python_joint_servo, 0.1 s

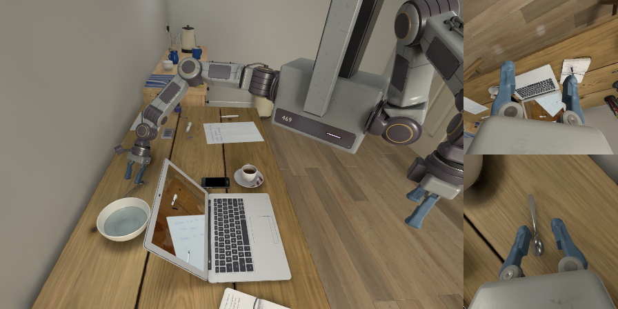R joints 103 68 29 75 8 -13 100, 449 -486 43, 56 11 -82, 19 -98 0, 31. L joints 170 -17 -38 126 -38 -50 86, 300 294 316, 4 -4 -100, 100 4 4, 72. Torso joints 452. Base. Camera 788 169 654, -68 -45 -59, -59 80 7
right.servo_j([1.806, 1.183, 0.514, 1.309, 0.137, -0.221, 1.742])
right.gripper.move(0.031)
left.servo_j([2.960, -0.305, -0.661, 2.192, -0.655, -0.869, 1.501])
left.gripper.move(0.072)
torso.move(0.452)
base.move(0.000, 0.000, 0.000)

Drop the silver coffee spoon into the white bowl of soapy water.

right.servo_j([1.777, 1.158, 0.533, 1.311, 0.133, -0.179, 1.791])
